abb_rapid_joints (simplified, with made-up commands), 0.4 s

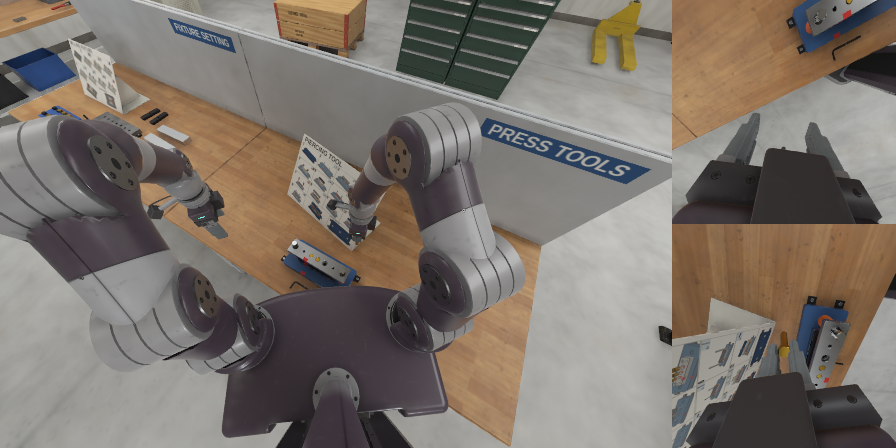R joints -17 10 36 114 -4 20 128, 341 -107 207, 1 -2 -100, -95 31 -1, 16. L joints 20 2 24 112 0 42 -93, 359 297 313, 1 0 -100, -96 -28 -1, 66. Torso joints 856. Base. Camera 9 -5 866, 50 -4 -86, -9 -100 0
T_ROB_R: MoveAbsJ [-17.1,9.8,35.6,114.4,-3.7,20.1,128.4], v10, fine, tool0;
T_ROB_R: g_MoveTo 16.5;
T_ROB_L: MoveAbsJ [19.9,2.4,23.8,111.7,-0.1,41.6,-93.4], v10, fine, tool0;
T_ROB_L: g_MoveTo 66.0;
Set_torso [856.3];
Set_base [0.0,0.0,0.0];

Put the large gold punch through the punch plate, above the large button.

T_ROB_R: MoveAbsJ [-37.2,13.1,36.6,112.0,-1.2,17.9,145.4], v300, fine, tool0;
T_ROB_R: g_MoveTo 0.3;
T_ROB_L: MoveAbsJ [19.9,2.4,23.8,111.8,0.0,41.6,-93.5], v10, fine, tool0;
Set_base [0.0,-0.1,0.0];
